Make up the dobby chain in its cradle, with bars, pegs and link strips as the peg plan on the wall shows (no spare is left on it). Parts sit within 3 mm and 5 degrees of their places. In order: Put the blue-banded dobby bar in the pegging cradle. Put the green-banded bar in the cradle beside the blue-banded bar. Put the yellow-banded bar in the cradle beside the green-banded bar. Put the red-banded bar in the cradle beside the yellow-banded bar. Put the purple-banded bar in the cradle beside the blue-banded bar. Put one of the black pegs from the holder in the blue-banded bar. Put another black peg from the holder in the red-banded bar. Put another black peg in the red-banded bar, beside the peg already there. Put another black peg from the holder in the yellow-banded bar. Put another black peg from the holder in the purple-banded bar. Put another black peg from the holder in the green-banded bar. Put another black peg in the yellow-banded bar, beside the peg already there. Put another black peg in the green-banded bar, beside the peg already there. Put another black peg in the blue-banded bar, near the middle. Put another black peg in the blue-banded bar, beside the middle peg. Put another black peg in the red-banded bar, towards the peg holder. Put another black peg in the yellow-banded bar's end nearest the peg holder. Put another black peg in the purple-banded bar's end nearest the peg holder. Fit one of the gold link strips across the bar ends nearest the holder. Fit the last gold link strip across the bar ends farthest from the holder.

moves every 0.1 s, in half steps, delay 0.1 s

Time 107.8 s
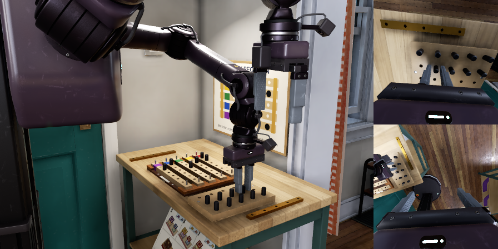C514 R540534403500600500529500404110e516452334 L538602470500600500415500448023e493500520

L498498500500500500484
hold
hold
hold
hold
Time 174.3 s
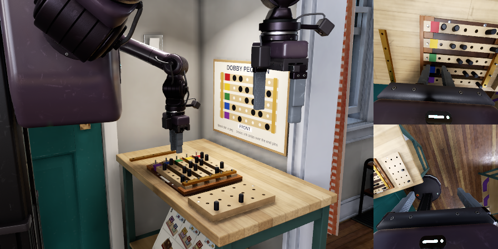C514 R540534403500600500529500404110e516452334 L486593536500600500551500414028e421493553

L435500588
L436500586
L440502581
L447508571e461506484
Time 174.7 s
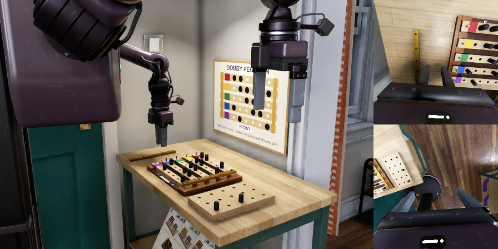C514 R540534403500600500529500404110e516452334 L472593555500600500551500414028e405493549

L459514552e481508490
L475518532
L488516517
L494508503
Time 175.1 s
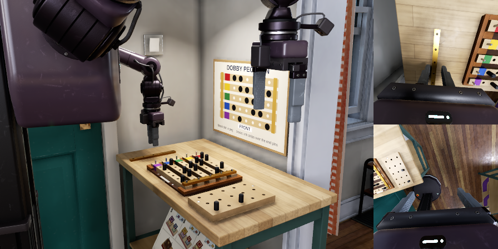C514 R540534404500600500529500404110e516452334 L466597564500600500551500414028e402494548

hold
L498496498
hold
L498512498
